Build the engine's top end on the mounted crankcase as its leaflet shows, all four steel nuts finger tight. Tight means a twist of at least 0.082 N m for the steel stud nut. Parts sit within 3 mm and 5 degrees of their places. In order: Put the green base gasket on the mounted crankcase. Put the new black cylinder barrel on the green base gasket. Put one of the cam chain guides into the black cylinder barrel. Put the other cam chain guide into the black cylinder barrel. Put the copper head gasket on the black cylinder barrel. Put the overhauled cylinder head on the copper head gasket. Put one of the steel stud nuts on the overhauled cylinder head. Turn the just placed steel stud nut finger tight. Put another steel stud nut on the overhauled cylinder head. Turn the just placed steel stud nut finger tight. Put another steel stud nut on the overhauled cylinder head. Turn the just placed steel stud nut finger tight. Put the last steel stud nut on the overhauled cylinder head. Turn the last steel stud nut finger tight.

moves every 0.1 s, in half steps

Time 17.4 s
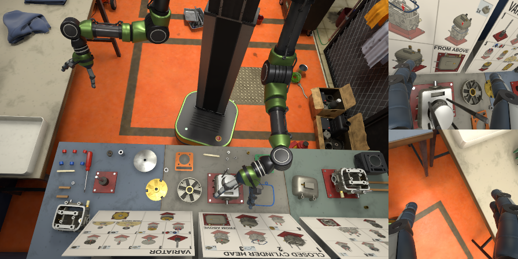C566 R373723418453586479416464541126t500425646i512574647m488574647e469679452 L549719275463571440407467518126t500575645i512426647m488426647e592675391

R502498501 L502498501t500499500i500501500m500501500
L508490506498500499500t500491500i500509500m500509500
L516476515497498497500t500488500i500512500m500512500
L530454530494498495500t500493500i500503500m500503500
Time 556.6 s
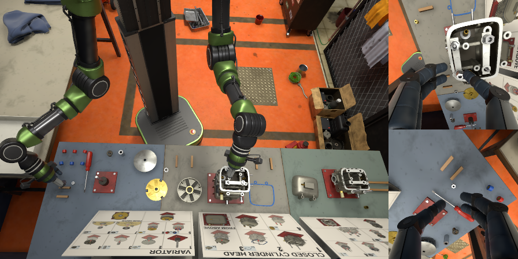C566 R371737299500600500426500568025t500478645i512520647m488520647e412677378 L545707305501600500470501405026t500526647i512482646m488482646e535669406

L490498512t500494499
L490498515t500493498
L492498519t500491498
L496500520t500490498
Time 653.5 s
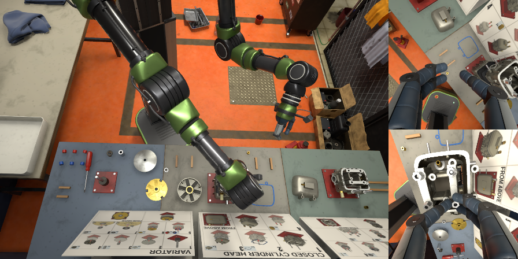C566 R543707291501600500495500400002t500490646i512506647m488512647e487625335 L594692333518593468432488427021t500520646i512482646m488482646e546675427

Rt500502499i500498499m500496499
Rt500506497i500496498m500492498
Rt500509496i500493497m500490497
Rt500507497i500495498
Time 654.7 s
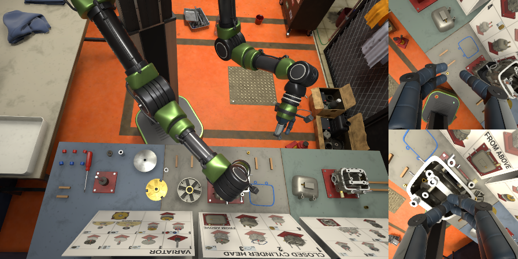C566 R544707291499600499427499432000t500493645i512498644m488502644e476647344 L594692333518593468432488427021t500520646i512482646m488482646e547675427

R495498496500640497500
R493498496500642497500t500507497
R493498496500642497500
R491500498498640499500m500499500
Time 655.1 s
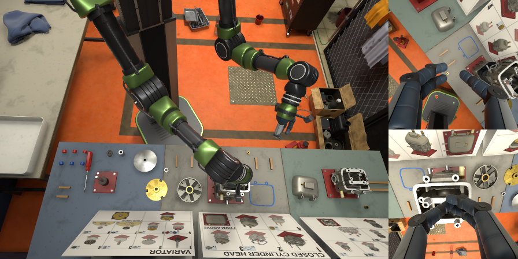C566 R544707290499600500400499509000t500493645i512496642m488502644e470659354 L594692333518593468432488427021t500520646i512482646m488482646e547675427

R493500499498626499500
R493500499498584499500
R493500502498542499500
R493500502498514499500
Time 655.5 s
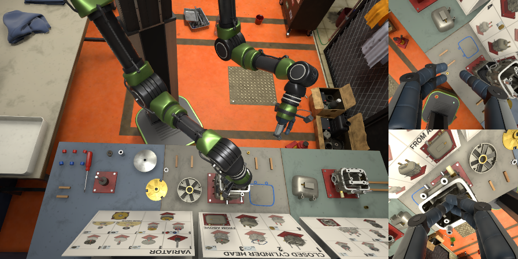C566 R544707289500600500415500553000t500493645i512496642m488502644e469663360 L594692333518593468432488427021t500520646i512482646m488482646e546675427

hold
hold
R496498502
hold
hold
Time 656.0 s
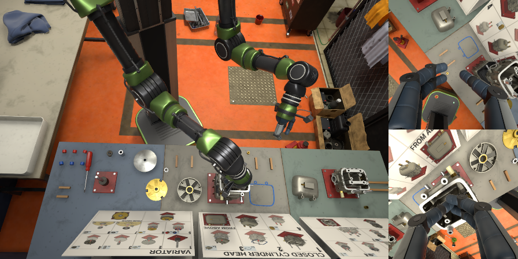C566 R545707289500600500416500554000t500493645i512497643m488502644e469663360 L594692333518593468432488427021t500520646i512482646m488482646e546675427

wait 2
Rt500506498i500503502m500501500
Rt500498499i500510503m500507501
Rt500490501i500518504m500514502
Rt500488500i500519503m500515502
Rt500490501i500523505m500516503
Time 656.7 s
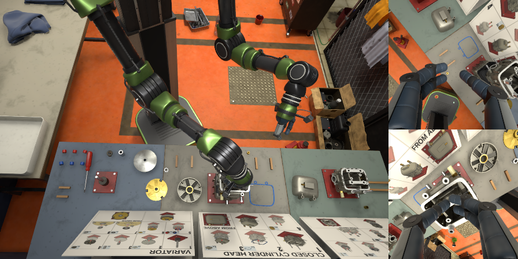C566 R545706289501600499416501554003t500484645i512502642m488507644e469663360 L594692333518593468432488427021t500520646i512482646m488482646e546675427

Ri500524505m500516503
Ri500526506m500517504
Ri500527506m500517504
Ri500528506m500518504
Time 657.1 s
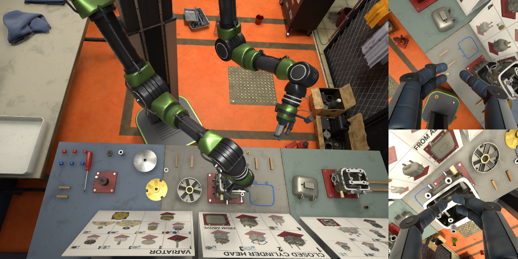C566 R546706288501600499416501554011t500481645i512507642m488512644e469663360 L594692332518593468432488427021t500520646i512482646m488482646e546675427

Ri500530506m500518504
R483504512503476503500i500532506m500519505
R480506515502432504500i500533506m500519505
R485510516500392503500i500528505m500515504
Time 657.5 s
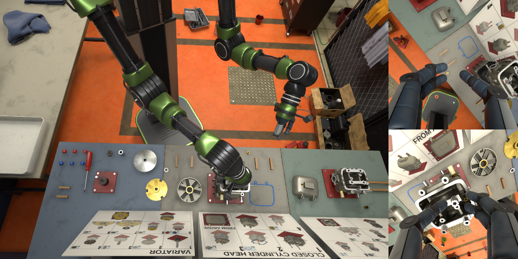C566 R543707290499600500406499533034t500481645i512536649m488529649e468663359 L593692333518593468432488427021t500520646i512482646m488482646e546675427

R496500505498370499500i500493500m500495499
R502500501501362498500i500481498m500489498
R503498503501360498500i500480498m500488498
R502496504503360497500i500489498
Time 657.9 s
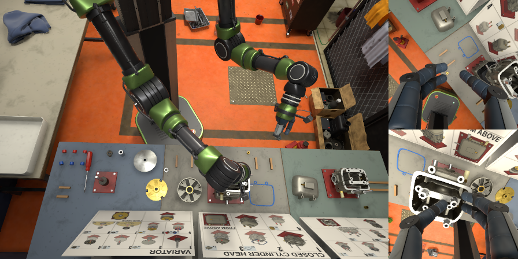C566 R543708290499600499411499454022t500481645i512521647m488520647e471656351 L594692332518593468432488427021t500520646i512482646m488482646e547675427

R498496506503360497500i500495499
R495494506501374498500
R495494506501396498500
R495494506502418501500
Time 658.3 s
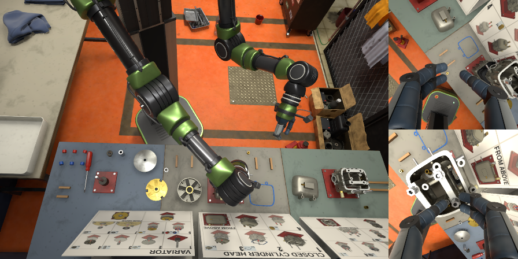C566 R543708290501600499464500407020t500481645i512518647m488519647e479642341 L594692333518593468432488427021t500520646i512482646m488482646e546675427

R495496503502428501500
R495496503502442501500
R495496506500464500500
R494494508500484500500
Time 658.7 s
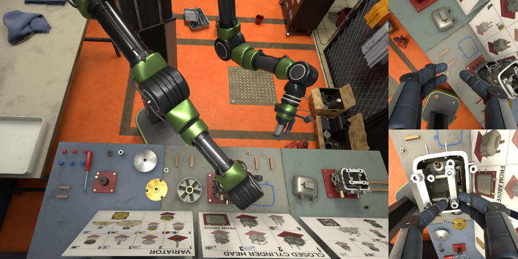C566 R544708290501600500494500400020t500481645i512518647m488519647e487625335 L594692333518593468432488427021t500520646i512482646m488482646e546675427

hold
hold
hold
hold
hold
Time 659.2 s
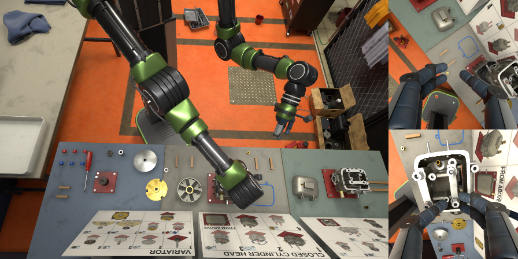C566 R543707291501600500495500400020t500481645i512518647m488519647e487625335 L594692333518593468432488427021t500520646i512482646m488482646e546675427

Rt500505500i500495500m500494500
hold
Rt500505500i500495500m500494500
R493498505t500505500i500495500m500494500
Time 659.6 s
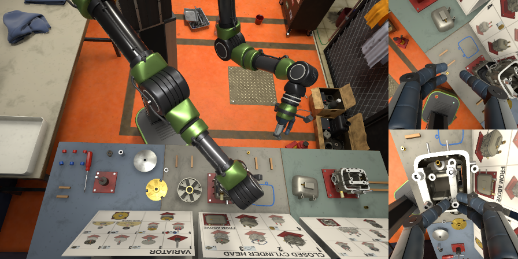C566 R543707290501600500495500400010t500486645i512513647m488513647e487625335 L594692333518593468432488427021t500520646i512482646m488482646e546675427

Rt500505500i500495500m500494500
Rt500505500i500495500m500499499
Rt500505500i500494500
Rt500505500i500494500
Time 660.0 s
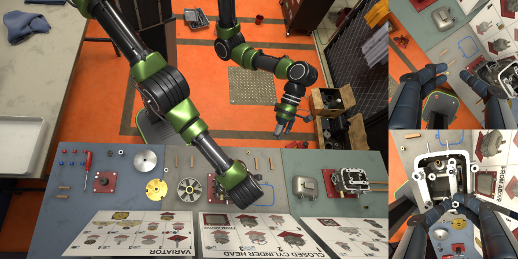C566 R543707291501600500495500400002t500491646i512508647m488511647e487624335 L594692333518593468432488427021t500520646i512482646m488482646e546675427

Rt500503499i500497499m500495499
R495498503t500507496i500495497m500491498
R495498503500510500500t500511494i500493496m500488497
R496498502500528500500
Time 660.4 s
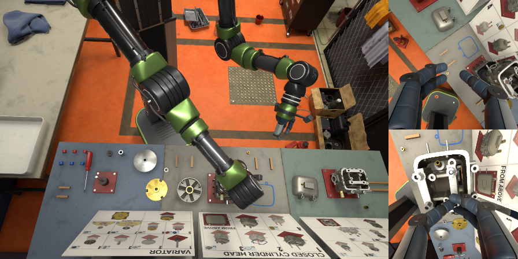C566 R543708291500600500492500400000t500495644i512501644m488505646e487625335 L594692333518593468432488427021t500520646i512482646m488482646e547675427

R496498502500544500500
R496496502498554499500
R497496500498558499500
R498498499498574499500
